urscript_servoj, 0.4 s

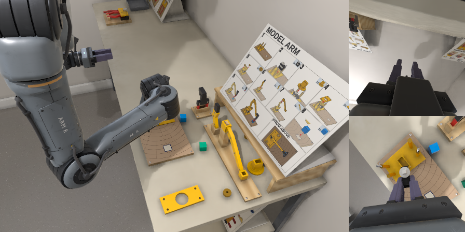R joints -6 8 -26 105 -73 -70 -140, 283 -3 87, 6 33 -94, 89 -45 -10, 19. L joints -44 39 -34 76 75 38 -115, 177 434 111, 100 0 0, 0 100 -1, 29. Torso joints 562. Base. Camera 140 -680 793, 21 67 -71, 95 -30 1
servoj([-0.1097, 0.1316, -0.4573, 1.8408, -1.2803, -1.2219, -2.4450]) # right
rq_move(203) # right
servoj([-0.7649, 0.6786, -0.6009, 1.3200, 1.3125, 0.6559, -2.0019]) # left
rq_move(177) # left
set_torso([0.562])
set_base([0.000, 0.000, 0.0000])

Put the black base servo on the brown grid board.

servoj([0.0169, 0.2202, -0.5978, 1.7556, -1.1886, -1.0066, -2.6688]) # right
rq_move(255) # right
servoj([-0.7628, 0.6773, -0.6013, 1.3183, 1.3116, 0.6567, -2.0021]) # left
set_base([0.000, 0.000, -0.0001])
